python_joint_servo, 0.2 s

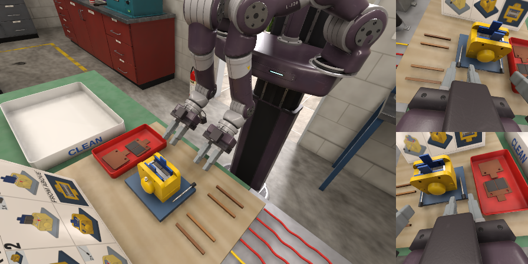R joints -19 54 53 96 15 -74 8, 422 -123 108, 79 1 -62, 0 -100 -1, 30. L joints -40 57 45 94 35 -65 11, 420 32 109, 79 0 -62, 0 -100 0, 30. Torso joints 872. Base. Camera 751 284 602, -57 -49 -66, -69 72 7
right.servo_j([-0.335, 0.949, 0.917, 1.681, 0.264, -1.298, 0.141])
right.gripper.move(0.030)
left.servo_j([-0.706, 0.992, 0.781, 1.647, 0.602, -1.131, 0.194])
left.gripper.move(0.030)
torso.move(0.872)
base.move(0.000, 0.000, 0.000)

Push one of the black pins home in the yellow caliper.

right.servo_j([-0.304, 1.033, 0.890, 1.587, 0.234, -1.264, 0.116])
left.servo_j([-0.660, 1.079, 0.763, 1.558, 0.560, -1.121, 0.168])
